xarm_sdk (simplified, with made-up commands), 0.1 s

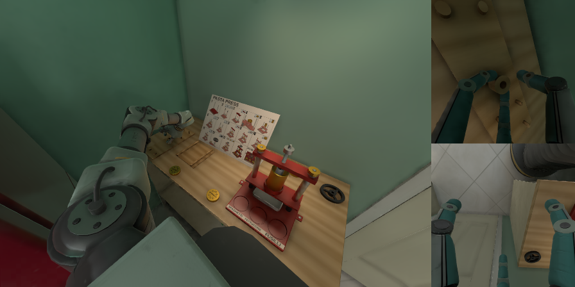R 400 -287 191, 0 0 -100, 37 93 0, 142, tips 0 -82 147, 71 41 147, -71 41 147. L 410 774 37, -18 62 -77, -21 74 64, 36, tips 0 34 146, 21 -8 150, -20 -8 150. Base. Head 44 39. Camera 87 61 594, 56 53 -64, 69 -72 0
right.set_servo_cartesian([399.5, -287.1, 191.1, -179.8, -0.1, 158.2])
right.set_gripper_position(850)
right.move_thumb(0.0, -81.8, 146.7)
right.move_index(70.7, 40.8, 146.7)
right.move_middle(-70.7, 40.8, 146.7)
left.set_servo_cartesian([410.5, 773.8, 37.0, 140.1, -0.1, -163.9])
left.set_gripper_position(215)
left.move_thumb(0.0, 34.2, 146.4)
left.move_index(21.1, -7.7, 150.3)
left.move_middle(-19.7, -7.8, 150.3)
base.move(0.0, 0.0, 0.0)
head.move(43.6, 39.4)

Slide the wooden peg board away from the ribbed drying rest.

right.set_servo_cartesian([399.1, -287.3, 190.9, -179.9, -0.2, 158.2])
left.set_servo_cartesian([435.1, 797.2, 37.7, 140.0, 0.1, -164.1])
left.set_gripper_position(126)
left.move_thumb(0.0, 34.2, 146.2)
left.move_index(3.0, -4.1, 143.8)
left.move_middle(-2.4, -4.6, 144.2)
base.move(0.0, 0.1, 0.0)
